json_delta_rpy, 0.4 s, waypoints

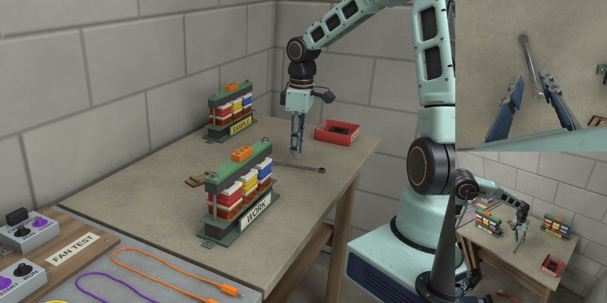R 475 -52 58, 1 0 -100, -58 82 -1, 34. Base. Camera -319 717 530, 76 -51 -40, -56 -83 0

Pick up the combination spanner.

{"arm": {"position": {"x": -2.2, "y": 0.0, "z": -40.9}, "rotation": {"roll": 0.0, "pitch": 0.0, "yaw": -1.8}, "grip": 0.21}, "base": {"forward": -0.1, "left": 0.0, "turn_left": 0.0}}
